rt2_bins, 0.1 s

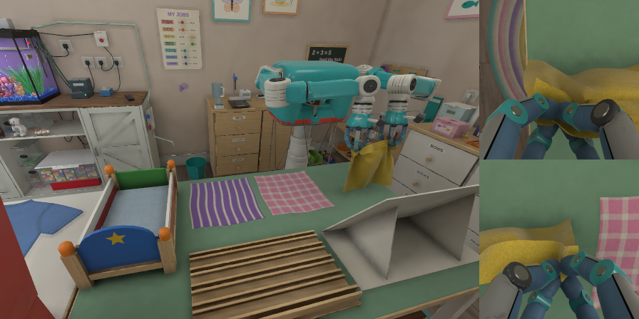R 519 -91 198, 21 0 -98, -70 -70 -14, 3, tips 0 -6 124, 10 0 123, 0 10 123, -7 0 123. L 520 59 200, 21 -1 -98, 69 -71 16, 0, tips 0 6 121, 8 0 121, 0 -7 124, -9 0 123. Base. Camera 1100 -691 546, -84 23 -50, 25 97 3

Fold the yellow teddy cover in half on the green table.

0 124 128 125 128 128 128 255 128 128 128 128 128 128 128 128 128 128 128 128 124 129 125 128 128 128 255 128 128 128 128 128 128 128 128 128 128 128 128 128 128 128
